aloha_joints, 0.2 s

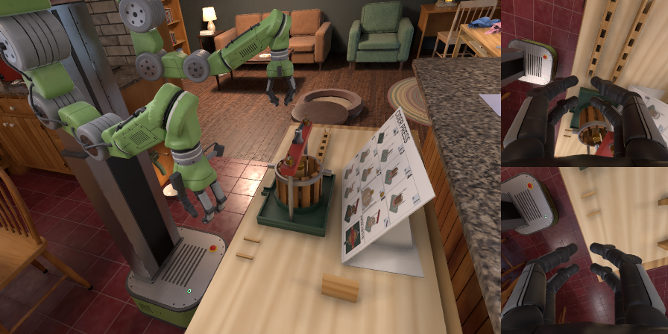R joints 11 -13 70 62 108 162 114, 485 -274 230, 1 1 -100, 95 -30 1, 17, tips 18 -17 146, 18 16 146, -18 17 146, -18 -17 146. L joints 12 -6 77 45 70 -159 -109, 517 290 266, 1 -1 -100, 97 24 1, 18, tips 18 16 147, 18 -17 146, -18 -17 147, -18 17 146. Torso joints 791. Base. Camera 787 -651 668, -34 74 -58, 93 35 -11
[0.214, -0.098, 1.349, 0.794, 1.221, -2.771, -1.900, 0.14, 0.018, 0.016, 0.147, 0.018, -0.017, 0.146, -0.018, -0.017, 0.147, -0.018, 0.017, 0.146, 0.194, -0.230, 1.216, 1.077, 1.886, 2.832, 1.990, 0.14, 0.018, -0.017, 0.146, 0.018, 0.016, 0.146, -0.018, 0.017, 0.146, -0.018, -0.017, 0.146, 0.791, 0.000, 0.000, 0.000]

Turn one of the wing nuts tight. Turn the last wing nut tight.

[0.213, -0.097, 1.348, 0.793, 1.220, -2.772, -1.900, 0.14, 0.018, 0.016, 0.147, 0.018, -0.018, 0.146, -0.018, -0.017, 0.147, -0.018, 0.018, 0.146, 0.210, -0.242, 1.205, 1.088, 1.880, 2.824, 1.991, 0.14, 0.018, -0.018, 0.146, 0.018, 0.016, 0.146, -0.018, 0.017, 0.146, -0.018, -0.016, 0.146, 0.791, 0.000, 0.000, 0.000]
